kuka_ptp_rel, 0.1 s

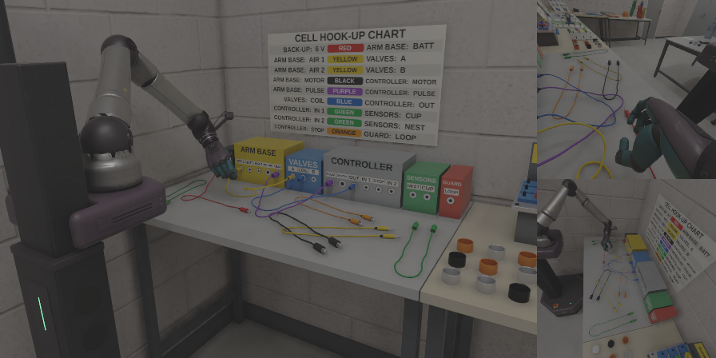R joints -41 56 -34 87 -10 65 169, 539 7 93, 35 -33 -87, -74 -68 -4, 14, tips 17 26 106, 17 68 108, 6 44 74, -10 40 66, -21 39 60. Torso joints 695. Base. Camera -546 -867 509, 79 54 -29, 56 -83 -4

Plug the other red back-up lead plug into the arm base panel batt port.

PTP_REL {A1 -0.26, A2 3.05, A3 -2.81, A4 0.29, A5 5.20, A6 -0.19, A7 -1.07}
GRIP(14.9)
